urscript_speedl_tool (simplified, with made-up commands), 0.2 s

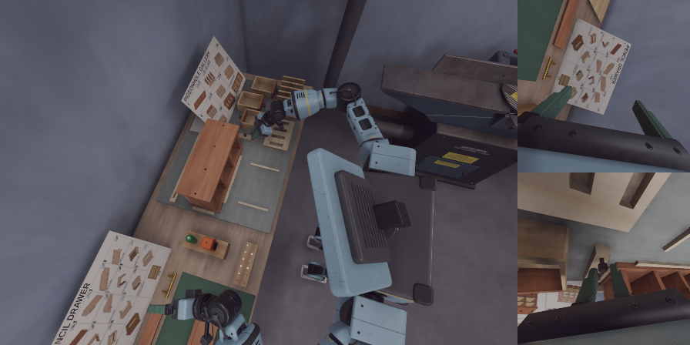R -67 1114 664, -60 79 -14, 24 0 -97, 24. L -297 840 -89, -89 46 -3, -46 -89 -2, 110. Base. Camera 1182, -3 92 38, 100 3 0

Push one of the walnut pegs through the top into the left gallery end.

right: speedl(in_tool([0.000, 0.000, 0.000, 0.00, 0.00, 0.00]), a=5)
right: rq_move(255)
left: speedl(in_tool([0.000, 0.000, 0.000, 0.00, 0.00, 0.00]), a=5)
left: rq_move(0)
set_base([0.000, 0.000, 0.00])
